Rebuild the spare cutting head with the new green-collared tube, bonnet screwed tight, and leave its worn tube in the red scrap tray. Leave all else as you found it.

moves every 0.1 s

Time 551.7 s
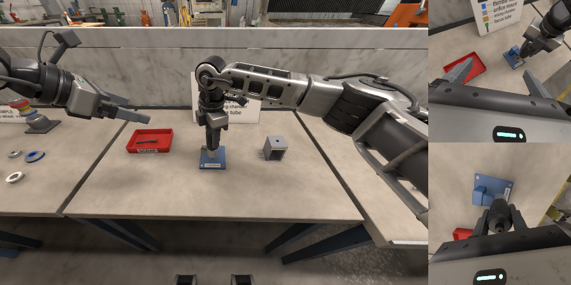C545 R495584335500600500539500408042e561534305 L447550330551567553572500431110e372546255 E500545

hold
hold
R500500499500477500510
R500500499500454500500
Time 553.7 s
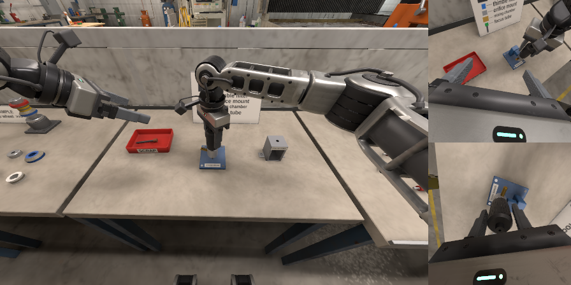C545 R495584335500600500448500586052e561532305 L447550330551567554572500431110e372546255 E500545

R500500500500444500500
R500500500500444500500
R500500500500444500500
R500500500500447500500
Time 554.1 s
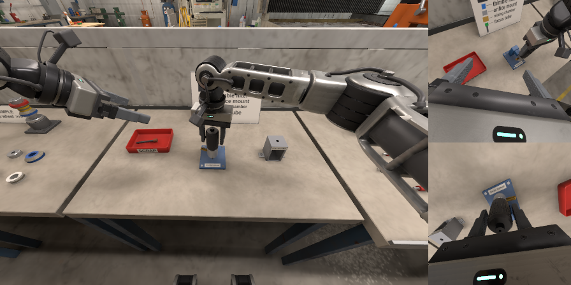C545 R495584335500600500401500510052e561531305 L447550330551567554572500431110e372546255 E500545

R500500500500466500500
R500500500500491500460
R500500500500523500460
R500500500500548500460
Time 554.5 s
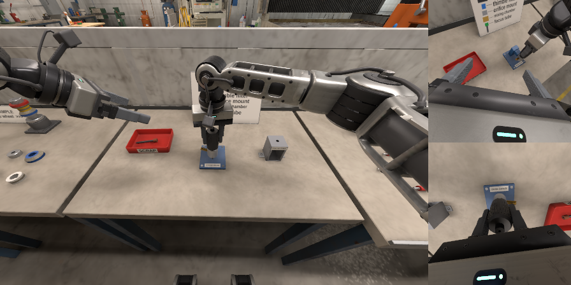C545 R495584335500600500400500494041e561531305 L447550330551567554572500431110e373546255 E500545

R500500500500560500500
R500500500500562500500
R501500500500562500500
R501500500500562500500
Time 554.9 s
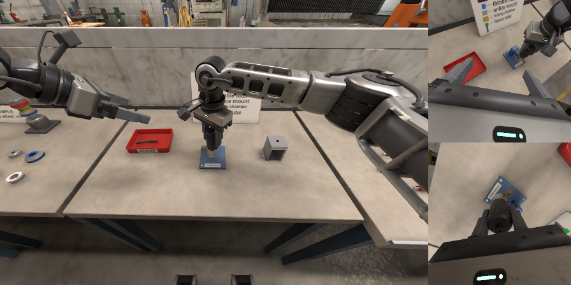C545 R495584335500600500432500573042e561532305 L447550330551567554572500431110e373546255 E500545

R501500500500562500500
R501500500500561500500
R501500500500561501500
R501500500500562501500
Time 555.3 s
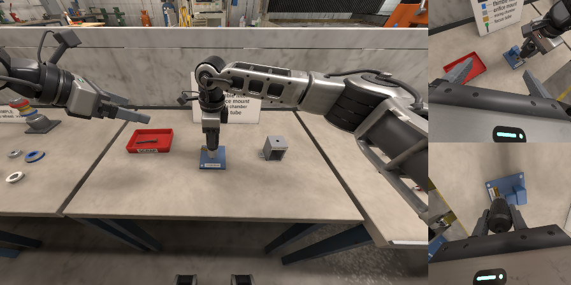C545 R495584335500600500515500599042e561532305 L447550330551567554572500431110e373546255 E500545

R501500499500562500500
R501500499500562500500
R501500499500562500500
R501500499500562500500
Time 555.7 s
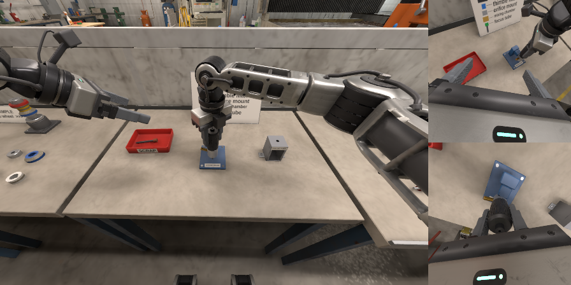C545 R495584335500600500587500549042e561533305 L447550330551567553572500431110e373546255 E500545

R501500499500561500500
R501500499500561500500
R500500499500562500500
R500500499500562500500
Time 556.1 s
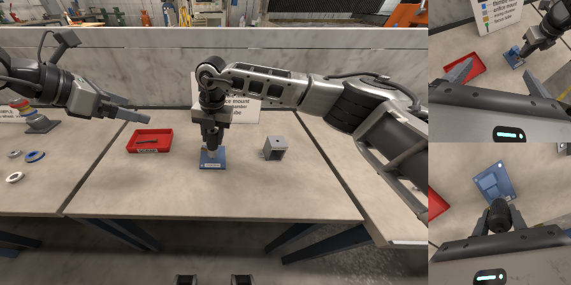C545 R495584335500600500593500463042e561533305 L447550330551567553572500431110e373546255 E500545

R500500499500562500500
R500500499500560500500e501497500
R500500499500550500500
R500500499500540500500
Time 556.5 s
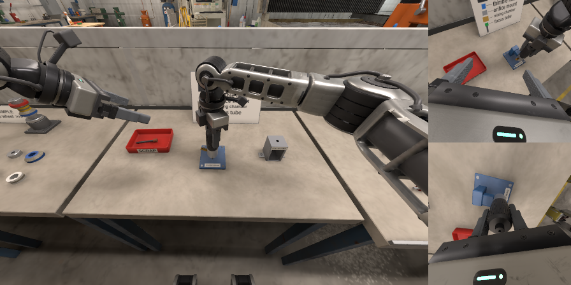C545 R495584335500600500542500409042e561533305 L447550330551567553572500431110e372546255 E500545

R500500499500535500500
R501500500500533500500
R501500500500522500500
hold
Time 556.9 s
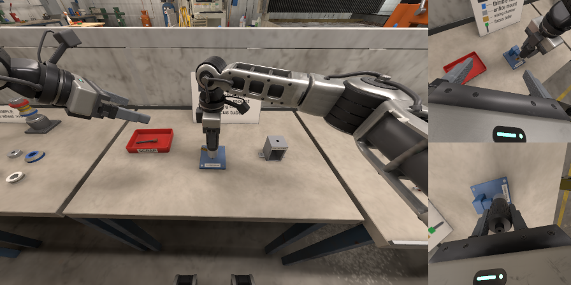C545 R495584335500600500497500400042e561533305 L447550330551567553572500431110e373546255 E500545

hold
hold
R501500500500503500524
hold
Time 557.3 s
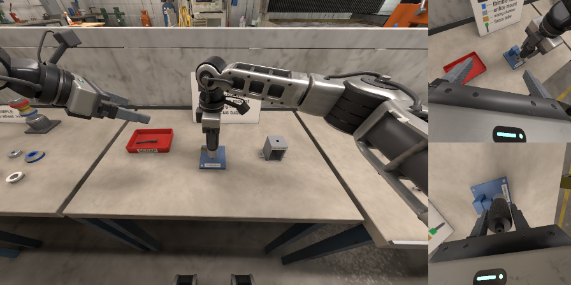C545 R495584335500600500494500400046e561533305 L447550330551567554572500431110e373546255 E500545

R500500500
hold
R500493500500496500500
R500481500500488500500
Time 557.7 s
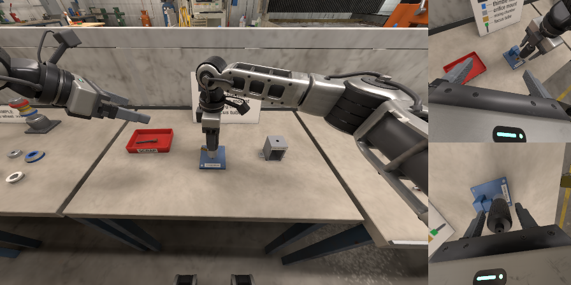C545 R495584335500600500493500400066e561533305 L447550330551567554572500431110e372546255 E500545

R502467500500479500500
R505456499500470500500
R512457499504464498506
R518469499511462496500
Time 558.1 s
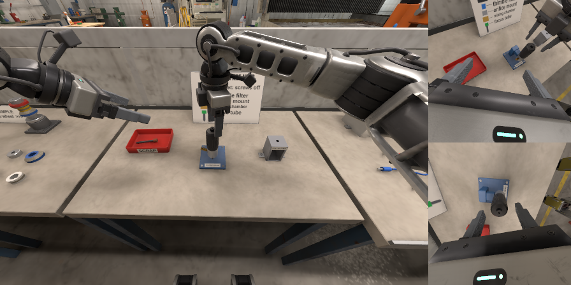C545 R498567334500600502534502406072e563524305 L447550330551567554572500431110e373546255 E500545

R523481500517463496507
R526487500519463496500
R529489499519463495506
R529490499519463495500
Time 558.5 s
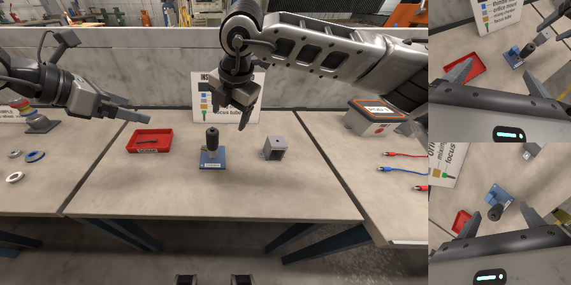C545 R507561334499597525574517435085e578520300 L447550330551567553572500431110e372546255 E500545

R529490498519463495507
R529490497519463495500
R528490497519463495507
R527490497519463495500
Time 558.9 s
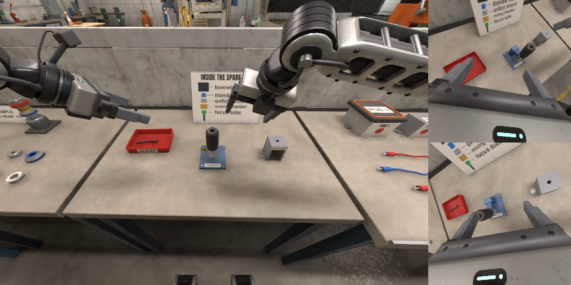C545 R521556333483585550598522497099e599523288 L447550330551567553572500431110e372546255 E500545

R527490496519463495506
R527490495519463496500
R525491495517466496504
R521492495515471496500
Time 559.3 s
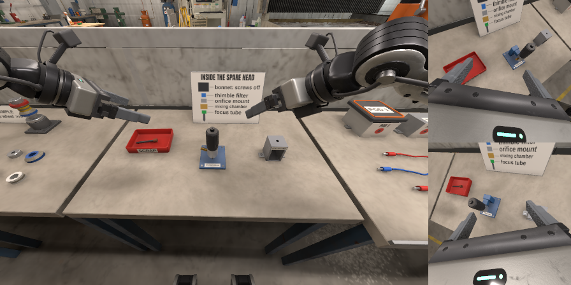C545 R532552331459572556585510551109e617528268 L447550330551567553572500431110e372546255 E500545

R515494496511479497500
R509496498507487498500
R504499500503494499500
R502500500501498500500
